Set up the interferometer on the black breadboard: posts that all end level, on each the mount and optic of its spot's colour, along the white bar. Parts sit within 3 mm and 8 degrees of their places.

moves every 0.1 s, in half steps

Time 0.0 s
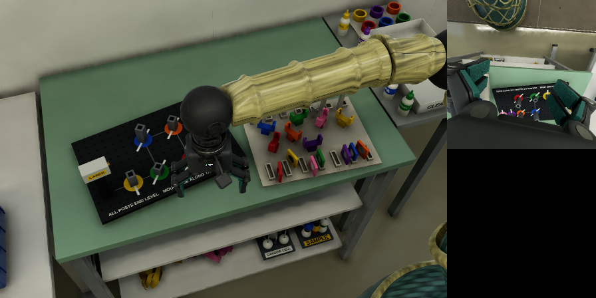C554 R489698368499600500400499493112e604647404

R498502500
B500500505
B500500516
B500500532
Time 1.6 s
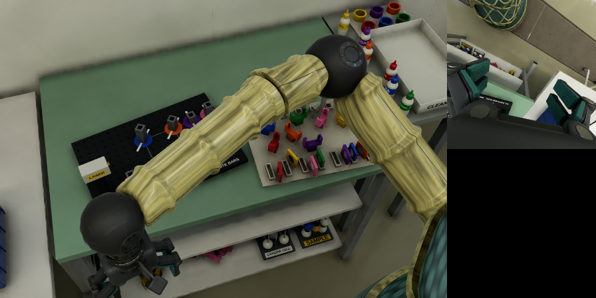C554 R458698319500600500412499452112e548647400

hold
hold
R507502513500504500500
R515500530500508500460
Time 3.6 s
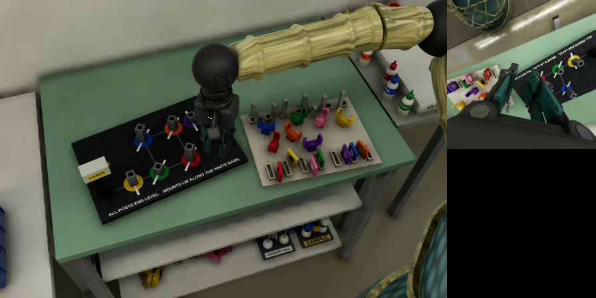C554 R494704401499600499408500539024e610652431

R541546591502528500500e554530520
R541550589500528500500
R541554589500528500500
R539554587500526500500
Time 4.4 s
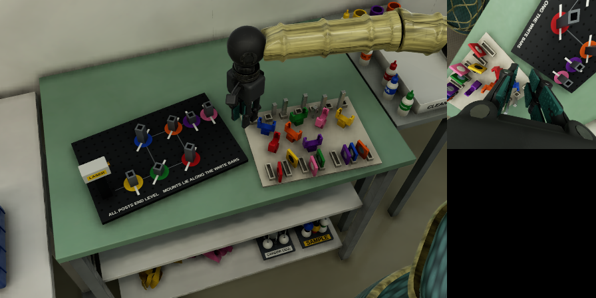C554 R510726440500600499432501574024e630665438

R541550589502528500500e537534510
R539544589502526500500e531530507
R537540586500526500500
R534532580500526500500
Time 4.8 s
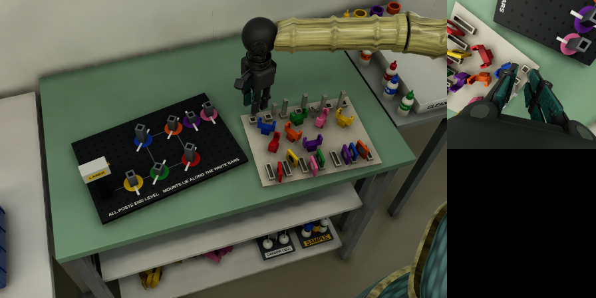C554 R519735459500600499449501586024e637672440

R524522559502518500500
R516514536502510500500
R508508517
R501504506500502500500
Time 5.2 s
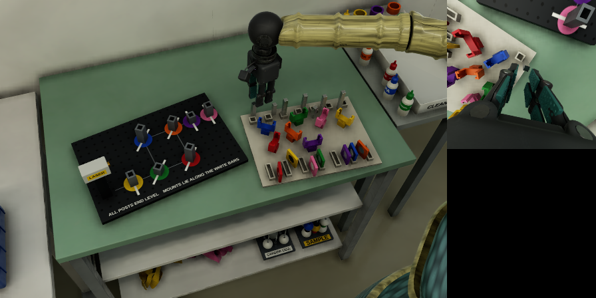C554 R522737466500600500455500589024e640673440

hold
hold
hold
hold
R498506502
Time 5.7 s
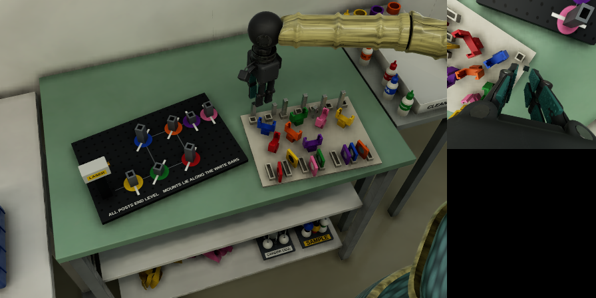C554 R522737466500600500455500589024e640673440

hold
hold
hold
R498512504
R495524506502502500500
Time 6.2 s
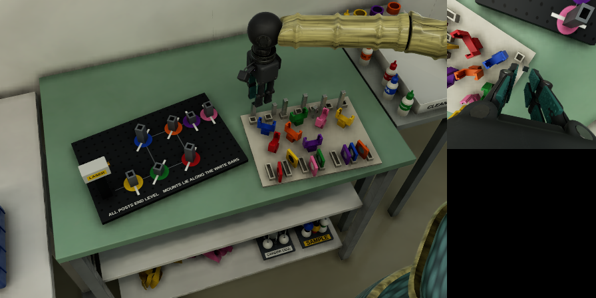C554 R521738466500600500455500589024e639674440

R497530506
R500528504
R500526502
R500524502
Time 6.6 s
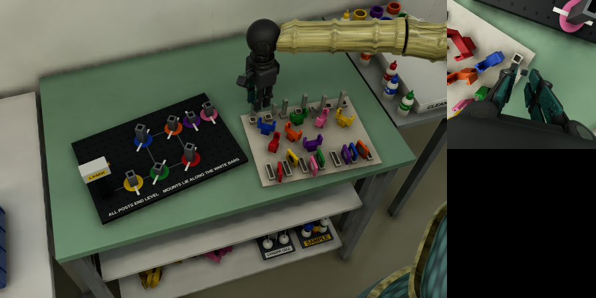C554 R521743467500600501456499590024e638676441

R500518502
R500512500
hold
hold
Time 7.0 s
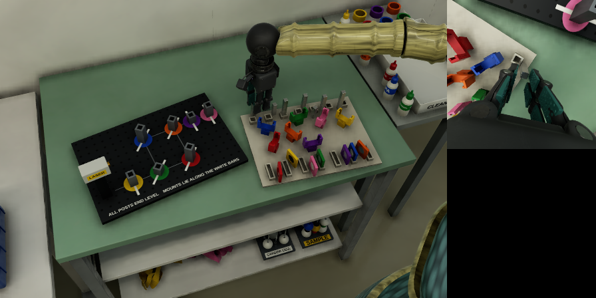C554 R521746466499600501456499590024e638677441

R500502502500500500484
hold
hold
R500504502
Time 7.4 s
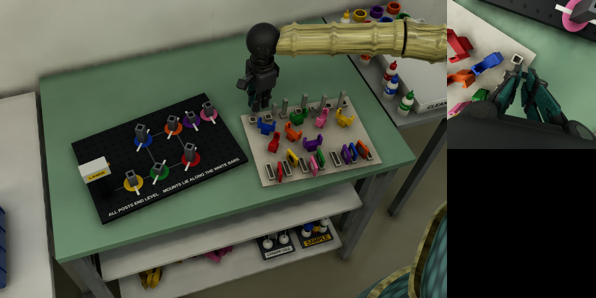C554 R521745467499600501456499590011e638676441

hold
hold
R500494502
R500482500
R496460498
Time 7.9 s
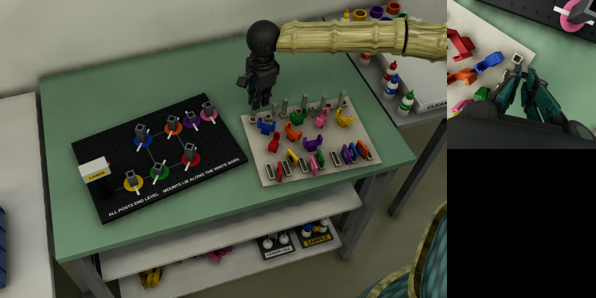C554 R521742466500600501456499590011e639676441

R490444495
R473436485
R459438474e464470494
R436448459e444474496
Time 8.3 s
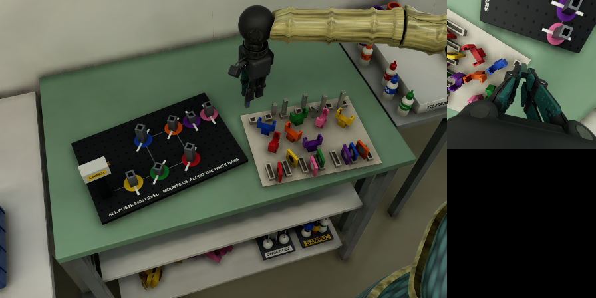C554 R516730463499600501456499590011e634669439

R423464450
R412482442
R412494442
R412502440
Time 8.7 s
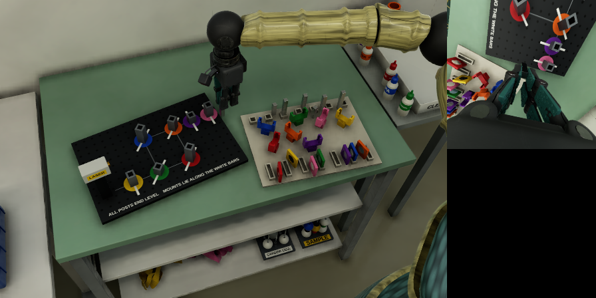C554 R498724451500600501456499590011e618665438

R412504440
R412504440
R412502440
R412502440500498500500
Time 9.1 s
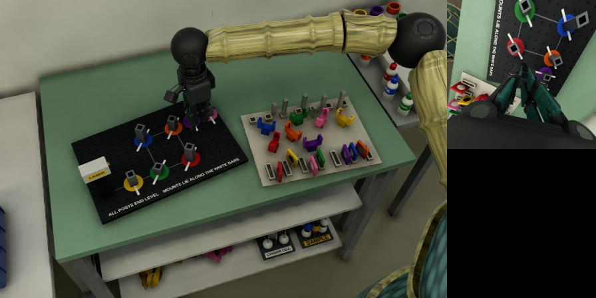C554 R476725435500600500456500590011e599663435

R412502440e412500477
R414502441e416504475
R416502441
R416502443
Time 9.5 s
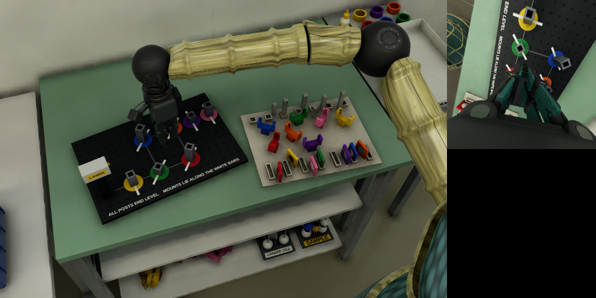C554 R457725422501600500455500589011e580663429

R414502443
R419510445
R431518450
R451522465
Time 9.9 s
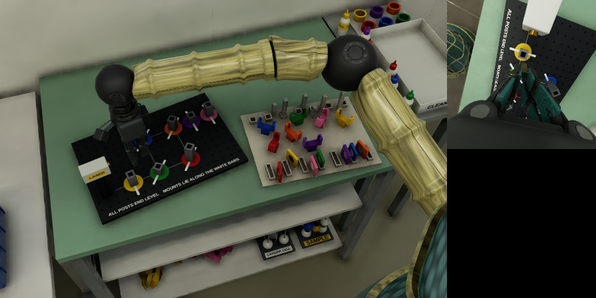C554 R440727410501600500455500589011e562665420

R472520481
R489512493
hold
hold
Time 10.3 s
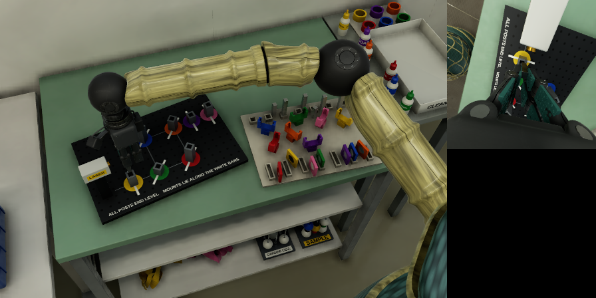C554 R438729408500600500455500589011e558666418

hold
R502500502
hold
R504500502
R506498503
hold
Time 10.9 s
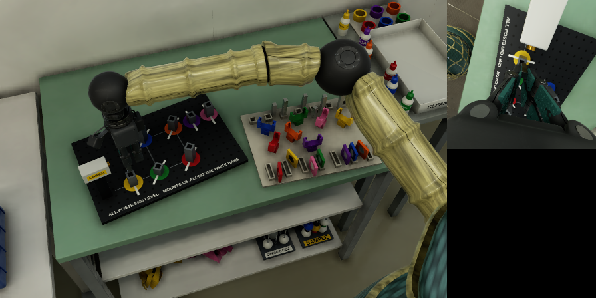C554 R438729409500600500455500589011e558666419

hold
hold
hold
R500506500
R500510498
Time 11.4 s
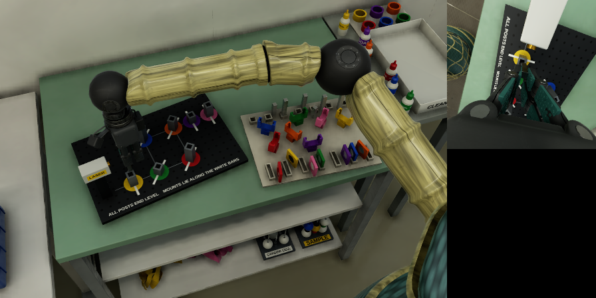C554 R438729409500600500455500589011e558666419

R500512498
R502512498
R500512496498502502500
R500512498
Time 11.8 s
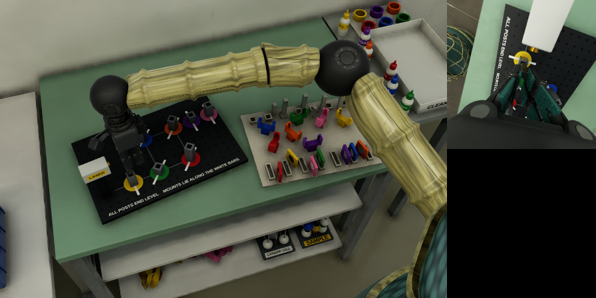C554 R438731408500600500456500590011e558667419

R500512500
R502512500
R502512500
R502514500
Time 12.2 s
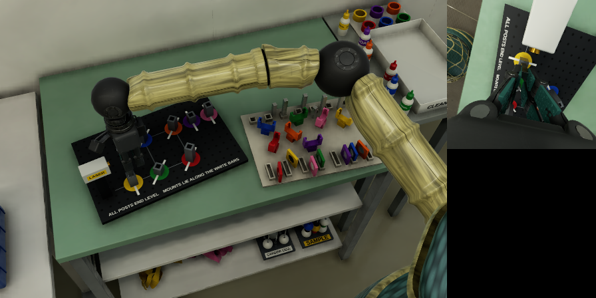C554 R438733408500600499456500590011e558668419

R500516500
R500512500
R500510500
R500512500
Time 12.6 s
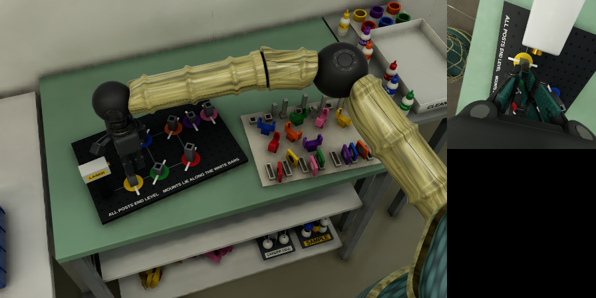C554 R438736408500600499456500590011e558669420

R500512500
R500510500
R500506500
hold
hold
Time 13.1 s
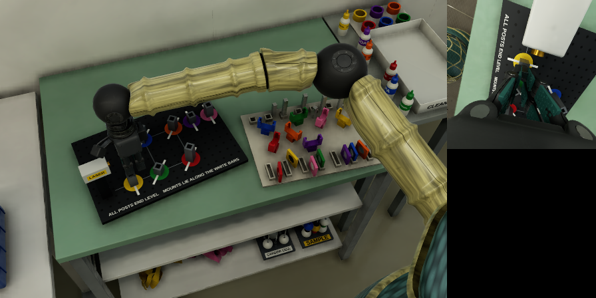C554 R438738408500600500456500590011e558670420

R500504500500500500510
hold
hold
R504500502
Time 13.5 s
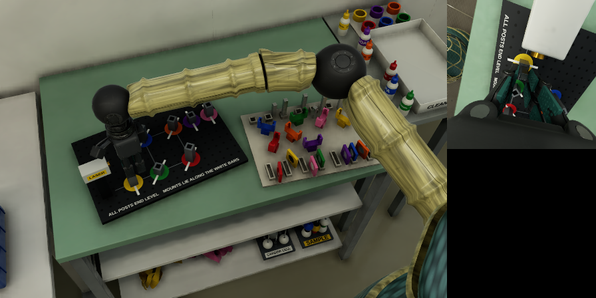C554 R437738407500600500456500590021e557670420

hold
hold
hold
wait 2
R500502500
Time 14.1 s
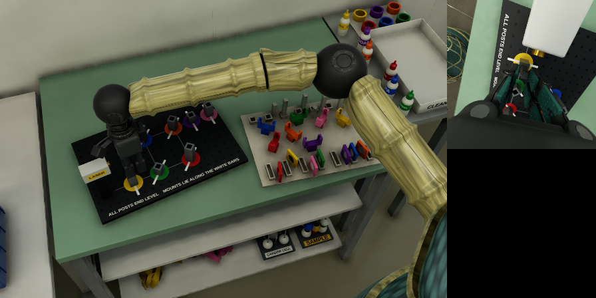C554 R438738408500600500456500590021e558670420

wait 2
R502502500
hold
R500500500
R500492500
R502482500
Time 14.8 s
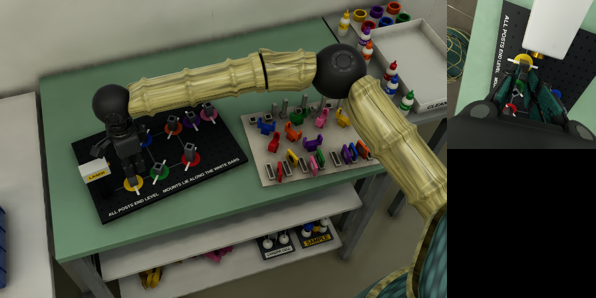C554 R437737407500600500456500590021e557670420

R502468500
R504460502
R515470508
R530486517500502500503
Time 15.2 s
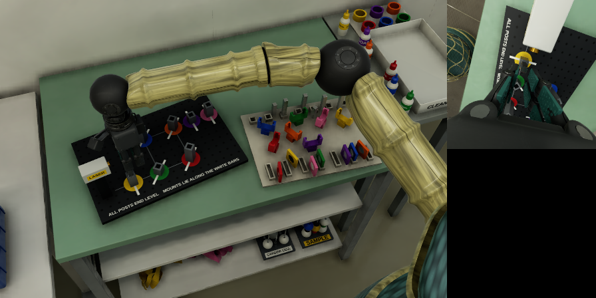C554 R439730408500600500456500590021e559666419

R553496530500504500500
R574498540500504500500
R590500548498506500500
R595502550498506500500
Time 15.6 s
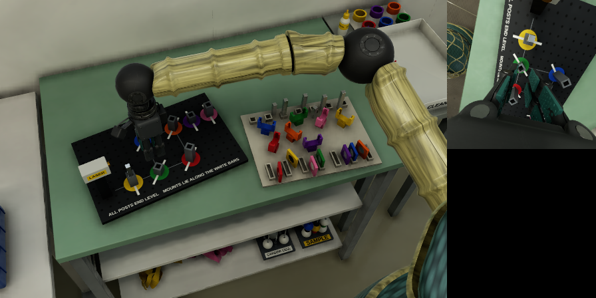C554 R453729416500600500459500591024e574664426

R597504552500506500500
R597502552500506500500
R597500552500506500500
R597500552498506498500
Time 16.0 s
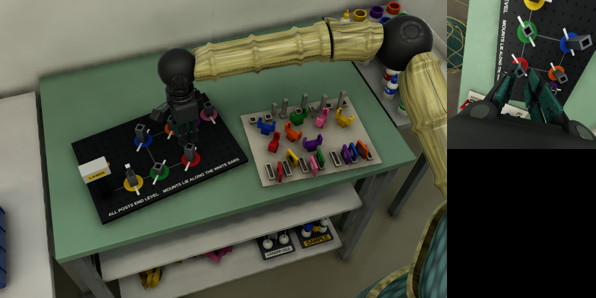C554 R474729427499600500463499593024e595663434

R597502550498506498500
R595504550500506498500
R595502550500506500500
R595500550498506500500e591510510
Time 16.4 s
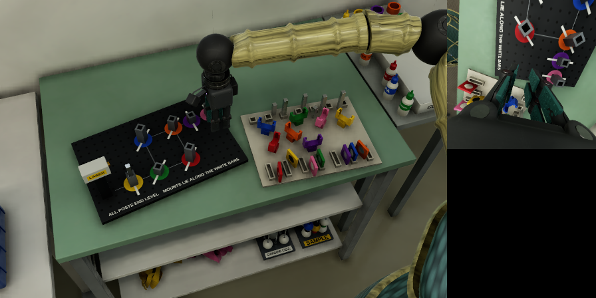C554 R494729438499600500467499595024e615663437

R597502552500508498500e592512508
R597504552500508498500
R595502552500506500500
R595502552500506500500
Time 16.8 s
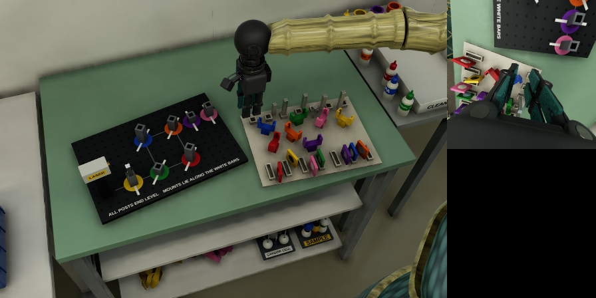C554 R515729450499600500473499596024e636666438

R593504552500506498500
R591506550498506498500
R586518547
R578528542500504500500e565526493
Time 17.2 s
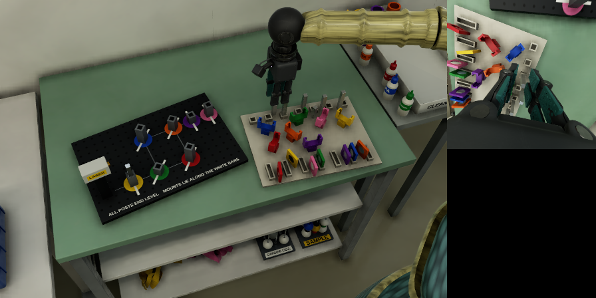C554 R535730460499600500476500597024e653669436

R557530532500504498500e549526495
R532522519500504498500
R511514509
hold
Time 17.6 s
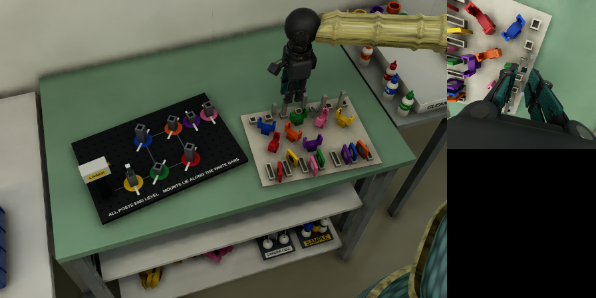C554 R544734465500600500479500598024e661673436

R500504500
hold
hold
R496504502
R498508502
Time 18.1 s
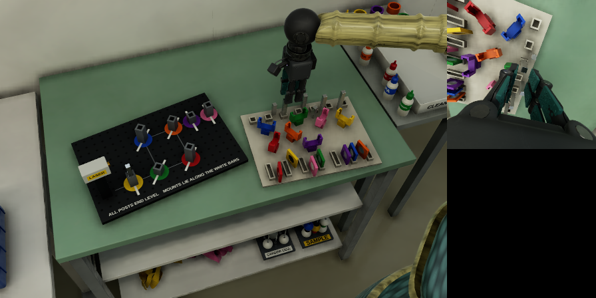C554 R543734465500600500479500598024e660672436

R498516500
R500522500
R500526500
R500524502
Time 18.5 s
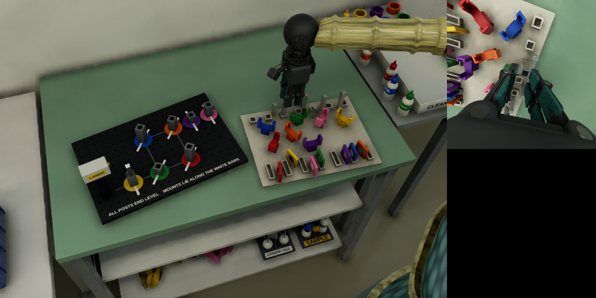C554 R543739465500600500479500598024e660674436

R500522502
R500518502
R500512502
R500508502
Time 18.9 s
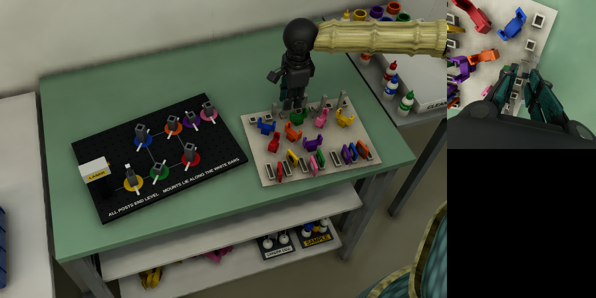C554 R543741465500600500479500598024e660675437

R500504502500500500484
hold
hold
R500504500
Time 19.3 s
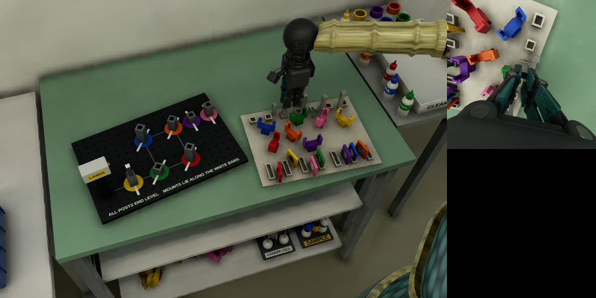C554 R544741465500600500479500598011e660675437

hold
hold
R500494502
R500480502
